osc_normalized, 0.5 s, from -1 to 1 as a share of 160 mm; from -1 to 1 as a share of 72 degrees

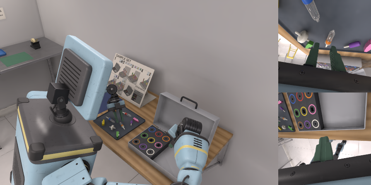R 505 -175 216, -1 45 -89, 28 -85 -44, 0. L 454 288 50, -8 -62 -78, 99 -11 -1, 26. Base. Camera -18 -733 1022, 43 71 -56, 86 -52 0

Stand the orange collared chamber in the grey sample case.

[0.000, -0.001, -0.002, 0.000, 0.000, 0.000, 1.00, 0.043, -0.005, -0.120, -0.006, -0.010, 0.012, 0.52, 0.000, 0.000, 0.000]
